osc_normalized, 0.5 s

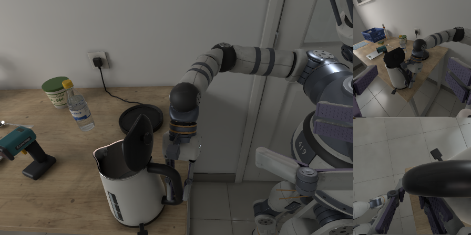R 416 136 97, 8 50 -86, 98 -21 -3, 23. L 257 222 384, 66 -70 -29, -75 -64 -16, 120. Camera 369 411 576, 10 -75 -65, -100 -7 -7

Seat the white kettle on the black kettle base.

[0.008, -0.064, 0.305, 0.000, 0.000, 0.000, 1.00, 0.000, 0.000, 0.000, 0.000, 0.000, 0.000, -1.00]
